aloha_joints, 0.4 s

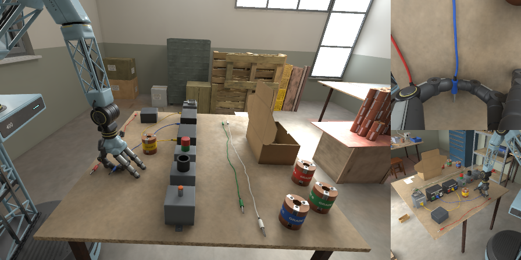R joints 7 42 -3 130 13 8 3, 524 -88 782, 0 -1 -100, 90 -44 0, 7, tips 0 -18 157, 30 122 159, 0 12 158, -30 123 159. Torso joints 524. Base. Camera 697 -836 1360, 23 86 -46, 97 -24 4
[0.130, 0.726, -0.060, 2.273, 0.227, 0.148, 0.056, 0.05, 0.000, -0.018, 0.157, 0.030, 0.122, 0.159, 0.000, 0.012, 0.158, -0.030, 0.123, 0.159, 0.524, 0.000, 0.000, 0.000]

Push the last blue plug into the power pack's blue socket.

[0.132, 0.707, -0.058, 2.276, 0.223, 0.163, 0.051, 0.00, 0.000, 0.002, 0.145, 0.030, 0.112, 0.167, 0.000, -0.017, 0.139, -0.030, 0.112, 0.167, 0.524, 0.000, 0.000, 0.000]
